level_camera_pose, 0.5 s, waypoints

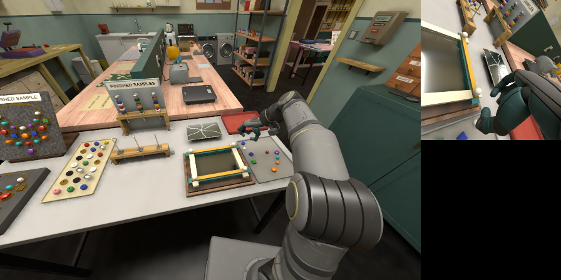R 156 397 442, 0 100 0, -79 0 62, 13, tips 14 21 90, 14 57 92, 6 36 62. Base. Head 8 42. Camera 528, 0 68 74, 100 0 0
R539599360500600500421500562013t500500500i500500500m500500500 B500500500 E500500

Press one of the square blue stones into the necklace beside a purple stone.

R543613383500600500414500551013
